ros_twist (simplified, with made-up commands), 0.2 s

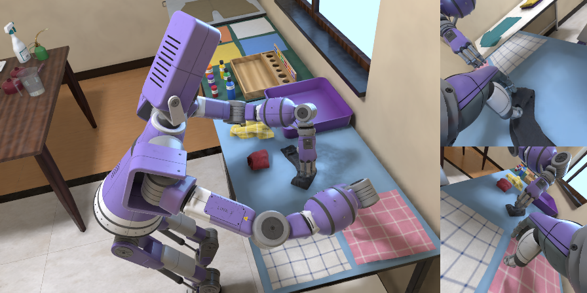R 585 -108 854, 0 0 -100, -17 99 0, 48, tips 15 15 124, 21 78 126, 4 79 125, -12 79 122. L 519 128 828, -4 7 -100, 4 100 7, 40, tips 15 -20 124, 21 -74 126, 4 -75 126, -13 -75 121. Base. Camera 302 -881 1876, -6 75 -66, 99 -3 -13

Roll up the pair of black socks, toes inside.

right_twist: {linear: {x: 0.000, y: 0.000, z: 0.000}, angular: {x: 0.00, y: 0.00, z: 0.00}}
right_gripper: {position: 0.048}
right_thumb: {thumb_x: 0.000, thumb_y: 0.000, thumb_z: 0.000}
right_index: {index_x: 0.000, index_y: 0.000, index_z: 0.000}
right_middle: {middle_x: 0.000, middle_y: 0.000, middle_z: 0.000}
right_ring: {ring_x: 0.000, ring_y: 0.000, ring_z: 0.000}
left_twist: {linear: {x: -0.015, y: -0.025, z: -0.001}, angular: {x: 0.11, y: -0.13, z: -0.58}}
left_gripper: {position: 0.040}
left_thumb: {thumb_x: 0.000, thumb_y: 0.000, thumb_z: 0.000}
left_index: {index_x: 0.000, index_y: 0.000, index_z: 0.000}
left_middle: {middle_x: 0.000, middle_y: 0.000, middle_z: 0.000}
left_ring: {ring_x: 0.000, ring_y: 0.000, ring_z: 0.000}
cmd_vel: {linear: {x: 0.000, y: 0.000}, angular: {z: 0.00}}
